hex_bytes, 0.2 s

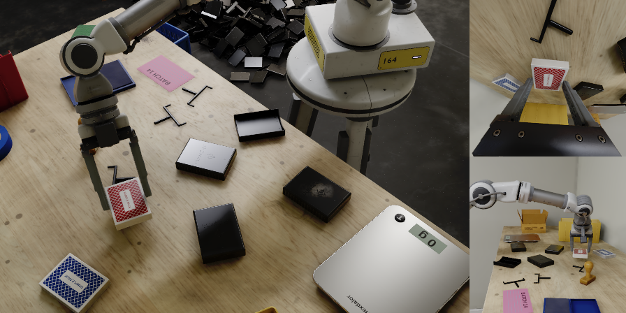R -214 670 531, 21 83 -52, 93 1 38, 62. Camera 725, -3 74 68, 100 4 0

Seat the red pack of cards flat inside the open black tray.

80F94E6FA7447EF6B6452
